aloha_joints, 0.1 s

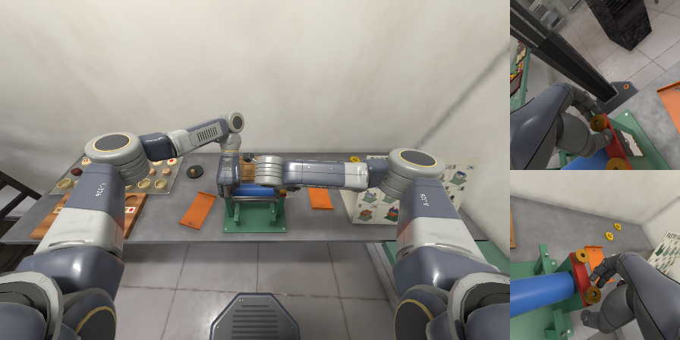R joints 20 81 -96 101 49 -107 122, 471 -101 1017, 0 0 -100, 72 -69 0, 44, tips 13 17 124, 24 78 125, 6 74 125, -10 40 66, -22 39 60. L joints 11 86 -98 52 115 -111 -141, 473 102 1018, 0 0 -100, 100 -7 0, 26, tips 25 -28 124, 22 -72 126, 4 -67 125, -10 -43 56, -22 -41 51. Torso joints 668. Base. Head 0 48. Camera 114 0 1528, 67 0 -75, 0 -100 0
[0.196, 1.505, -1.709, 0.905, 1.999, -1.939, -2.459, 0.27, 0.025, -0.028, 0.124, 0.022, -0.072, 0.126, 0.004, -0.067, 0.125, -0.010, -0.043, 0.056, -0.022, -0.041, 0.051, 0.356, 1.415, -1.680, 1.770, 0.858, -1.866, 2.135, 0.46, 0.013, 0.017, 0.124, 0.024, 0.078, 0.125, 0.006, 0.074, 0.125, -0.010, 0.040, 0.066, -0.022, 0.039, 0.060, 0.668, 0.000, 0.000, 0.000, 0.002, 0.839]

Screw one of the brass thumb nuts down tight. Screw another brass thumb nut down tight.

[0.295, 1.490, -1.680, 0.958, 2.077, -1.828, -2.203, 0.45, 0.013, -0.015, 0.124, 0.023, -0.075, 0.125, 0.006, -0.074, 0.125, -0.010, -0.041, 0.060, -0.022, -0.040, 0.056, 0.469, 1.459, -1.735, 1.886, 0.801, -1.667, 1.905, 0.42, 0.015, 0.019, 0.125, 0.024, 0.074, 0.125, 0.006, 0.074, 0.125, -0.010, 0.040, 0.066, -0.022, 0.039, 0.060, 0.669, 0.000, 0.000, 0.000, 0.002, 0.839]
